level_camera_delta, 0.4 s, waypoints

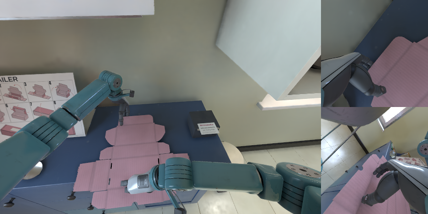R -68 541 153, -5 96 27, -99 -3 -10, 72, tips 15 3 124, 21 90 126, 4 90 125. L -182 512 434, -2 84 -55, -3 -55 -84, 60, tips 15 -9 124, 21 -84 125, 4 -84 125. Base. Head 10 44. Camera 1360, 0 69 72, 100 0 0

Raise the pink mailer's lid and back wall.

R498487529550503507499t500500500i500500500m500500500 L500500500500500500499t500500500i500500500 B500500500
